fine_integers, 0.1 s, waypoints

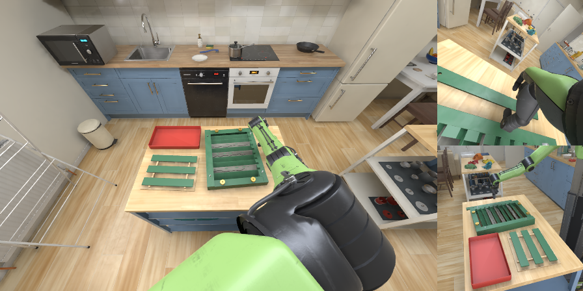R 389 -599 88, 0 1 -100, -64 -77 -1, 30, tips 16 16 107, 16 78 108, 7 43 74, -10 40 66. Base. Head -35 52. Camera 112 -44 802, 51 -35 -79, -57 -82 0
38882,-59892,8827,-29457,10679,56,2967,1610,1571,10697,1592,7773,10754,665,4304,7377,-987,4025,6574,0,0,0,-6093,9061

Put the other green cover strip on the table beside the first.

37669,-53612,7723,-28158,14271,170,3104,1573,1543,10686,1580,7810,10819,666,4337,7342,-988,4007,6551,0,-1,0,-6082,9060
